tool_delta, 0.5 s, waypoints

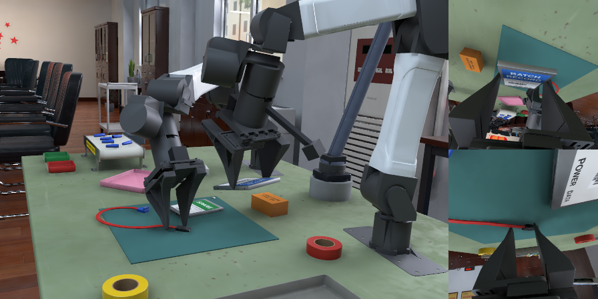R -81 293 766, 31 81 -50, 84 1 54, 34. L 52 189 713, -19 91 36, -81 5 -58, 69. Camera 309, 1 19 98, 100 -4 0

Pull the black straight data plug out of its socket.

R487512458500501505500 L500500500500500500490
